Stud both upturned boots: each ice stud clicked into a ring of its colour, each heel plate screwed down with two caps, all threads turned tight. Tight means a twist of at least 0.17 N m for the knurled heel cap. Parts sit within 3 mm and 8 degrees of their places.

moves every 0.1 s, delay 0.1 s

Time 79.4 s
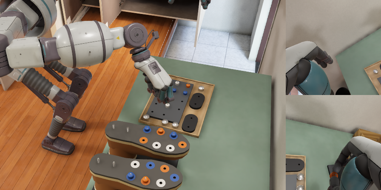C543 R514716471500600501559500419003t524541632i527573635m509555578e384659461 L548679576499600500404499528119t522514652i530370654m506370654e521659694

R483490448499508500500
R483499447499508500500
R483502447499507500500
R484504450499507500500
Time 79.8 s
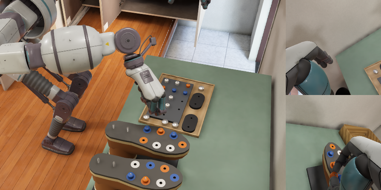C543 R506712449500600501549500413003t524541632i527573635m509555578e376664459 L548679576499600500404499528119t522514652i530370654m506370654e521659694

R485504456499506500500e489515497
R489502468499504500500e493511498
R493502479499503500500
R498500491
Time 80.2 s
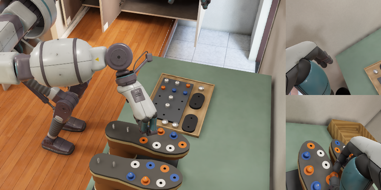C543 R500714432500600500543500410003t524541632i527573635m509555578e372668459 L548679576499600500404499528119t522514652i530370654m506370654e521659694

hold
hold
hold
R500504500
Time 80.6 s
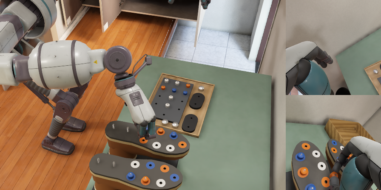C543 R500714431500600500542500409003t524541632i527573635m509555578e372668459 L548679576499600500404499528119t522514652i530370654m506370654e521659694

R500509500
R500515500
R500518500
R500516500
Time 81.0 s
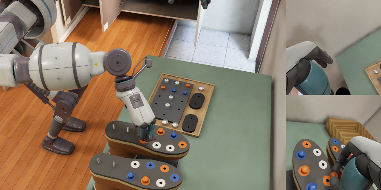C543 R500718431500600500542500409003t524541632i527573635m509555578e372670458 L548679576499600500404499528119t522514652i530370654m506370654e521659694

R500511500
R500508500
R500507500
hold
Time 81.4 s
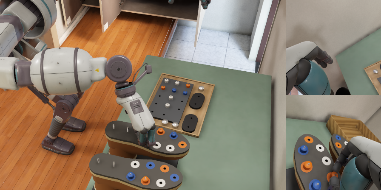C543 R500723431500600500542500409003t524541632i527573635m509555578e372671458 L548679576499600500404499528119t522514652i530370654m506370654e521659694

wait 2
Rt501506498i501494498
R500499500t500502499i500498499
Rt500499500i500501500
hold
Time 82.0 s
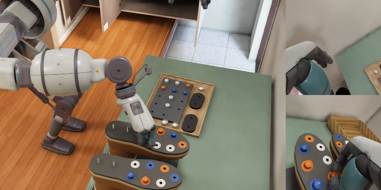C543 R500723431500600500542500409004t524540633i527573635m509555578e372671458 L548679576499600500404499528119t522514652i530370654m506370654e521659694

Rt500499500i500501500
Rt500499500i500501500
R499500500t500497500i499503500
R499499501t500495500i499507499m500499504
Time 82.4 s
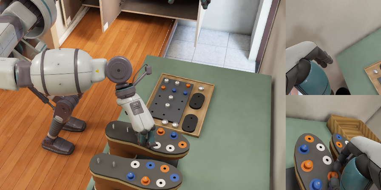C543 R500723431500600500542500409006t524539633i527575635m509555578e372671458 L548679576499600500404499528119t522514652i530370654m506370654e521659694

R499494501i499505500m500500507
R501487502t500500501i500502500m500501509
R504480512t500502501m500500508
R509477526m500500507
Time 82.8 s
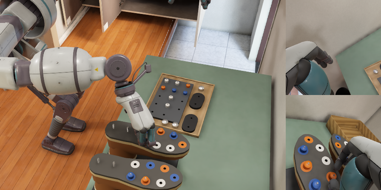C543 R500720432500600500542500409012t524535633i526580635m509555586e372669458 L548679576499600500404499528119t522514652i530370654m506370654e521659694

R514483541m500499505
R517492550e521482504
R518498554e525482505
R518501555501500501500e527481506
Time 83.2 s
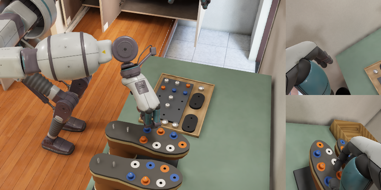C543 R506714449501600499542499409010t524537634i526579635m509554592e380662460 L548679576499600500404499528119t522514652i530370654m506370654e521659694

R518506554e529481507
R518513552e530484507
R517522549
R516530546
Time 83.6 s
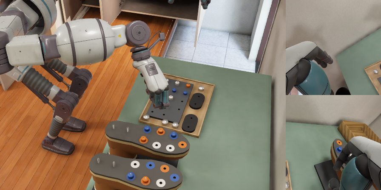C543 R514718472500600499542500409010t524537634i526579635m509554592e393654463 L548678576499600500404499528119t522514652i530370654m506370654e521659694

R514537542
R513540539
R512542537e534503508
R512541536e535505509
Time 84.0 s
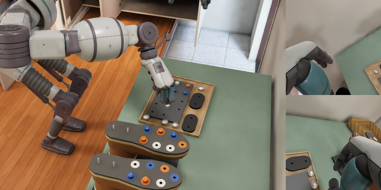C543 R520733489500600500542500409010t524537634i526579635m509554592e408653467 L548679576499600500404499528119t522514652i530370654m506370654e521659694

R511539535e535506510
R511534531
R508526523
R505516514
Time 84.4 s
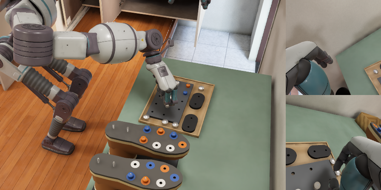C543 R525749503500600500542500409010t524537634i526579635m509554592e422655471 L548679576499600500404499528119t522514652i530370654m506370654e521659694

R502507506
hold
hold
hold
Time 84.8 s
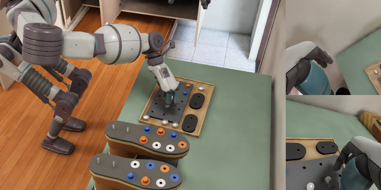C543 R526752506500600500542500409010t524537634i526579635m509554592e424655471 L548679576499600500404499528119t522514652i530370654m506370654e521659694

R500505500
R500511500
R500516500
R500517500t500501499i500499500
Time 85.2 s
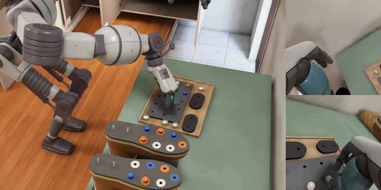C543 R526755506500600500542500409010t524537634i526579635m509554592e425657472 L548679576499600500404499528119t522514652i530370654m506370654e521659694

R499515500t500504499i500495500
R500511499t500504500
R500506500i500495500
R500502500t500503500i500495500
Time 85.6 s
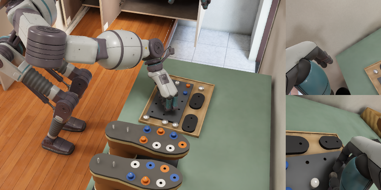C543 R526761506500600500542500409004t524540633i527575635m509554592e426658472 L548679576499600500404499528119t522514652i530370654m506370654e521659694

Rt500499500i500499500
Rt501502498i501497498m500500498
Rt501505497i501494497m500499496
Rt501507497i501493497
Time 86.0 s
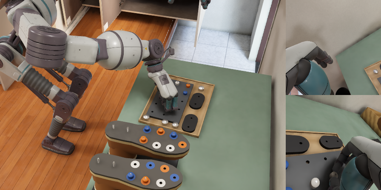C543 R525761506500600500542500409004t524540633i527574635m509554591e426658472 L548679576499600500404499528119t522514652i530370654m506370654e521659694

Rt501508497i501492497m500500496
Rm500500496
Rm500500496
Rt501508497m500500496
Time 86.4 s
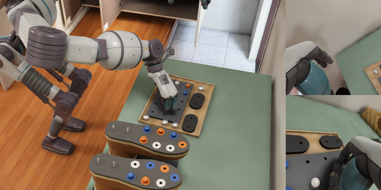C543 R525761506500600500542500409002t524541632i527573635m509554586e426658472 L548679576499600500404499528119t522514652i530370654m506370654e521659694

Rm500500496
hold
Rm500500497
R500500500
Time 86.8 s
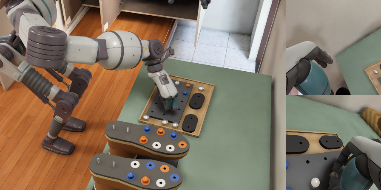C543 R525761506500600500542500409002t524541633i527573635m509554581e426658472 L548679576499600500404499528119t522514652i530370654m506370654e521659694

R500496500m500501498
R500489500
R499479498
R499470494m500501499
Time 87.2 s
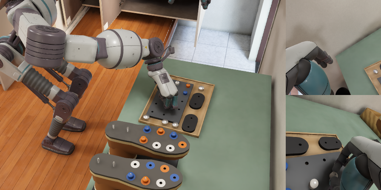C543 R525756505500600500542500409003t524541633i527573635m509555580e425656471 L548679576499600500404499528119t522514652i530370654m506370654e521659694

R497463483e478492493
R495459471
R493458464
R493457463
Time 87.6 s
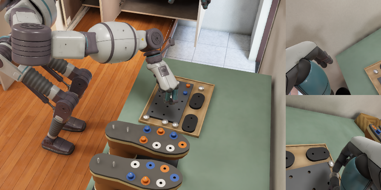C543 R523740495500600500542500409003t524541633i527573635m509556579e413653468 L548679576499600500404499528119t522514652i530370654m506370654e521659694

R494457464
R494458464
R493461462e473501493
R492464458e475505493
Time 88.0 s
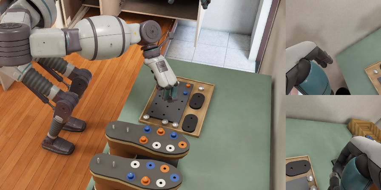C543 R521722479500600500542500409003t524541633i527573635m509556579e400652465 L548679576499600500404499528119t522514652i530370654m506370654e521659694

R492471453
R491479450
R491489447
R491496446
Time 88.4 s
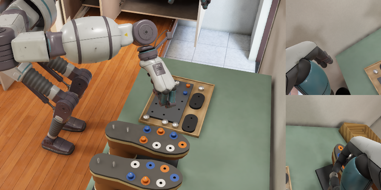C543 R517712459500600501542501409003t524541633i527573635m509556579e390655463 L548679576499600500404499528119t522514652i530370654m506370654e521659694

R490501445
R490503446
R491504449e488515495
R492503454t501508497i501492496
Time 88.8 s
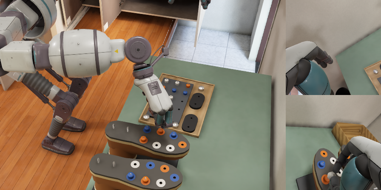C543 R512713436499600501542501409002t524541633i527572635m509556579e385660461 L548679576499600500404499528119t522514652i530370654m506370654e521659694

R494503466
R497501480
R499500492
R500500498t501506498i501495498
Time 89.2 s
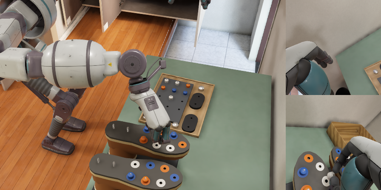C543 R510714426500600501542501409002t524541633i527572635m509556579e383662460 L548679576499600500404499528119t522514652i530370654m506370654e521659694

Rt501504499i501497499
hold
R500500500499500500500m500500501
R500502500498500502500
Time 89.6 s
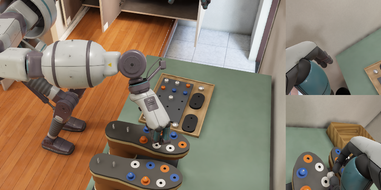C543 R510714426500600500542500409002t524542633i527572635m509556579e383662460 L548679576499600500404499528119t522514652i530370654m506370654e521659694

R500504500497500505500
R501507501495500509500
R501508501493500513500
R501509501493500514500t501504498i500496498
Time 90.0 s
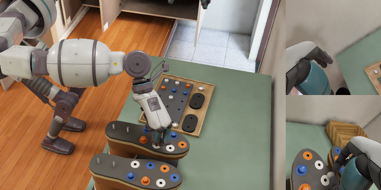C543 R510716425488599493542499409002t524542633i527572635m509556580e389658461 L548679576499600500404499528119t522514652i530370654m506370654e521659694

R501509500493501513500
R500509499495500510500
R500508500497500506500
R499508500
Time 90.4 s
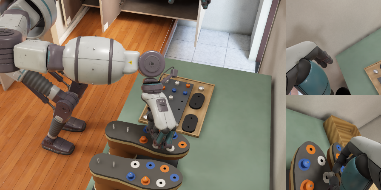C543 R509720425473595486542499409002t525542633i527572635m509556580e397655463 L548679576499600500404499528119t522514652i530370654m506370654e521659694

R500508500
hold
R500502500
Rt501505498i501495498
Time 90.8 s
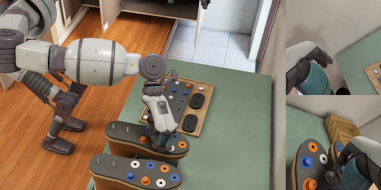C543 R509722425473595486542498409002t525542633i527572635m509556580e397655463 L548679576499600500404499528119t522514652i530370654m506370654e521659694

hold
Rt500504499i500496499
R500501500t500501500i500499500
Rt500499500i500501500
R500501500
Rt500498500i500502500
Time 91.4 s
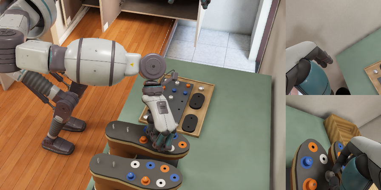C543 R509722425473595486542499409002t524541634i527572635m509556580e397655463 L548679576499600500404499528119t522514652i530370654m506370654e521659694

hold
Rt500496500i499503500
Rt500494500i499507500m500499504
R500498501t500496500m500500507
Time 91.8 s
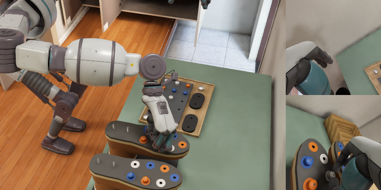C543 R509722425473595486542499409008t524537633i526576635m509555580e397655463 L548679576499600500404499528119t522514652i530370654m506370654e521659694

R500493501m500500507
R500487503t500502500i500501500m500500507
R503483515501500498500i500499500m500499506
R506482530502500496500m500499505
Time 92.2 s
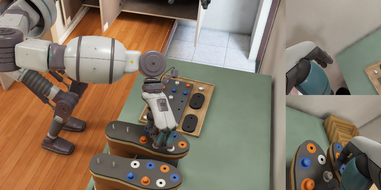C543 R510718428474596487542499409010t524537633i526580635m509555590e397654464 L548679576499600500404499528119t522514652i530370654m506370654e521659694

R508487544503500494500
R509494552504500492500e498499500
R511498555505500492500e500500500
R511500555505500492500e502498501
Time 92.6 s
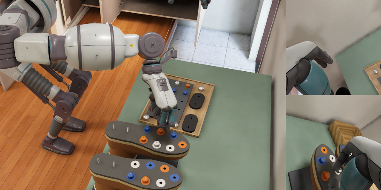C543 R514714448485598491542498409009t524537633i526579635m509554592e396652464 L548679576499600500404499528119t522514652i530370654m506370654e521659694

R510503555505500492500e504499501
R510508555505500492500
R511515553505500494500
R511522551503500497500
